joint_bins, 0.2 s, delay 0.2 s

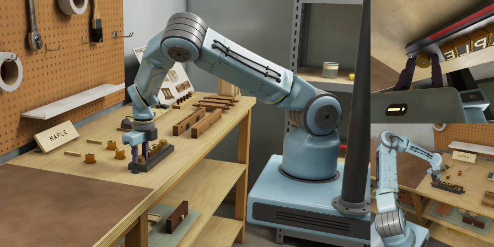R joints -37 58 -53 108 47 58 130, 556 17 38, 0 0 -100, -25 -97 1, 35. Torso joints 538. Base. Camera -49 1279 551, 34 -90 -28, -94 -35 1

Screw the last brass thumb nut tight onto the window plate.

142 119 150 123 112 114 64 126 128 128 128 128
